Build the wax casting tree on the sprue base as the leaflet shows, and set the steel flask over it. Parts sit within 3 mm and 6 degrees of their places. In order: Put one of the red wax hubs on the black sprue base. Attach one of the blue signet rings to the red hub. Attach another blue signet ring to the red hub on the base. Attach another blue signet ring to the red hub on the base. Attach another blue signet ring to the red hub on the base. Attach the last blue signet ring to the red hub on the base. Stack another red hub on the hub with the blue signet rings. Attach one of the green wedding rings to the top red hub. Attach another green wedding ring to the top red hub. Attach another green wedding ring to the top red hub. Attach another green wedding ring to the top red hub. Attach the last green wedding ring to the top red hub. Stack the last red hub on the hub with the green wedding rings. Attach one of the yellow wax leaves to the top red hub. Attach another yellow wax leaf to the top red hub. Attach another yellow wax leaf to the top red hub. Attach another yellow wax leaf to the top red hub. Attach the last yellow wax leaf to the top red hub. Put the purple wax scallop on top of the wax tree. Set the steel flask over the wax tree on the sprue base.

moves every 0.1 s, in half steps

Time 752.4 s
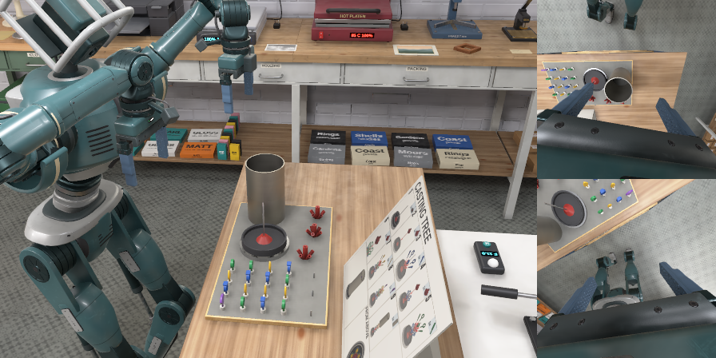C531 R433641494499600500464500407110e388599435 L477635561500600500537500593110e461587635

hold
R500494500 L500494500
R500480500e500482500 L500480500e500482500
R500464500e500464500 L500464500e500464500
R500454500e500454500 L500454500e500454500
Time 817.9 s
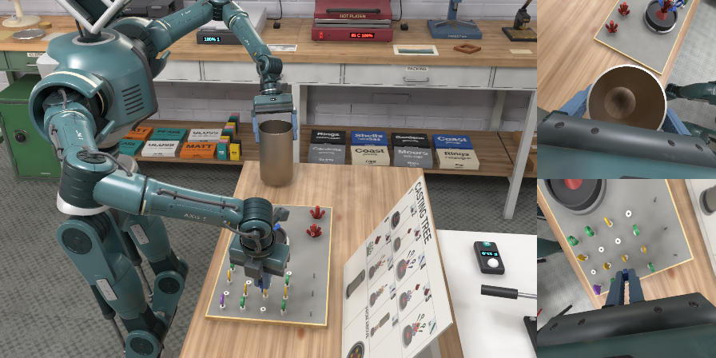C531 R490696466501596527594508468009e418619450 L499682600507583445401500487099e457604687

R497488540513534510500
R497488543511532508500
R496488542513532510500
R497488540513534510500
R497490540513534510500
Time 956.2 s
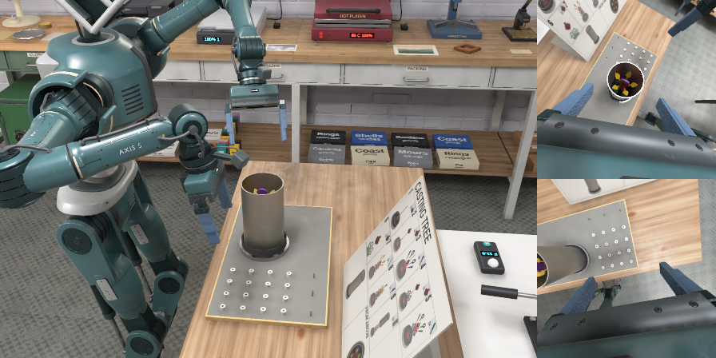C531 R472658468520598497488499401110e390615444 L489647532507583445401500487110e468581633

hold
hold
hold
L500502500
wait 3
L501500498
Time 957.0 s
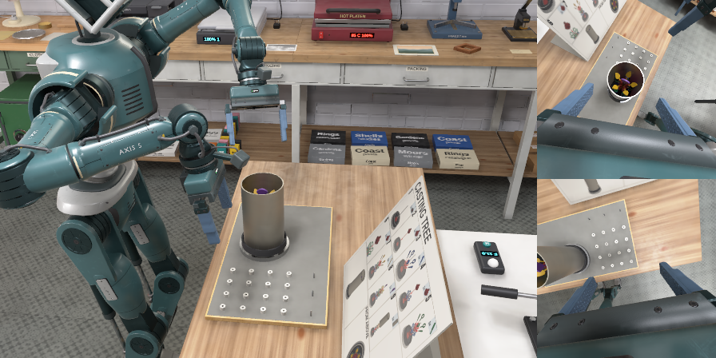C531 R472658468520598497488499401110e390615444 L489648532507583445401500487110e468581633

hold
L500500500
hold
hold
hold
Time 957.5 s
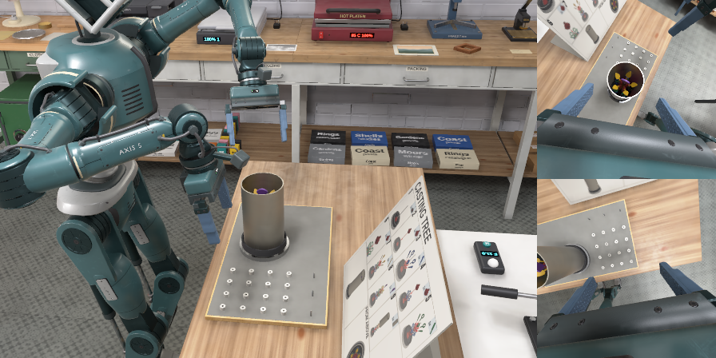C531 R472658468520598497488499401110e390615444 L489648532507583445401500487110e468581633

done
